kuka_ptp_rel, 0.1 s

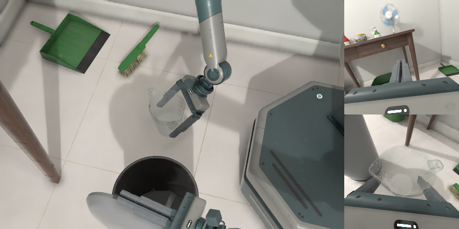R joints 17 59 -88 103 -29 -54 -63, 405 -409 232, 66 -11 -74, -17 -99 -1, 117. L joints 22 8 -31 97 67 -29 130, 679 -105 615, 57 -82 0, -82 -57 -10, 5. Torso joints 397. Camera 716 187 1483, -23 -42 -88, -86 51 -1

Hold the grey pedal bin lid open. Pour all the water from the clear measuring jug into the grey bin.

R: PTP_REL {A1 -1.00, A2 -3.01, A3 0.73, A4 -4.95, A5 -0.38, A6 0.24, A7 2.77}
R: GRIP(107.4)
L: PTP_REL {A1 -0.01, A2 0.01, A3 -0.02, A4 -0.05, A5 0.08, A6 0.04, A7 -0.09}
L: GRIP(0.0)
